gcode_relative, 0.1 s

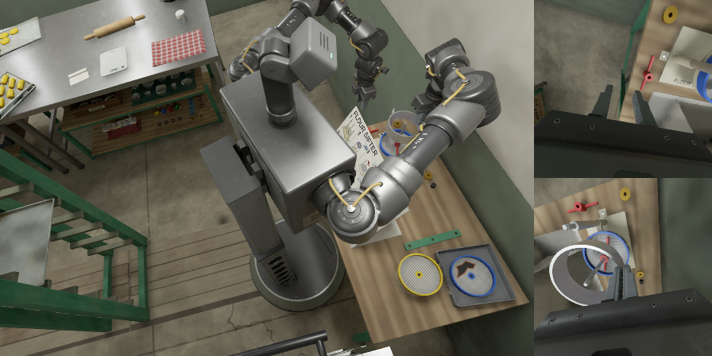R 585 -4 207, -10 2 -99, 96 -25 -10, 4. L 512 228 133, 0 0 -100, -26 -97 0, 36. Base. Camera -109 -432 1154, 10 48 -87, 87 -46 -15

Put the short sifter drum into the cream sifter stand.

T1 G91 G1 X0.1 Y-0.1 Z-15.2 A0.0 B0.0 C0.0 S0.0
